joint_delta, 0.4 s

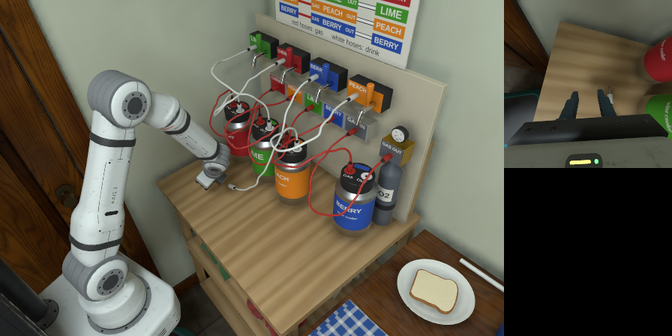R joints 5 26 126 64 34 31, 526 71 109, 23 48 -85, 97 -9 21, 36. Torso joints 491. Base. Camera -83 -614 966, 57 47 -67, 56 -82 -9

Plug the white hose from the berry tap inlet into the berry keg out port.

R520605396500508542500 B500500500
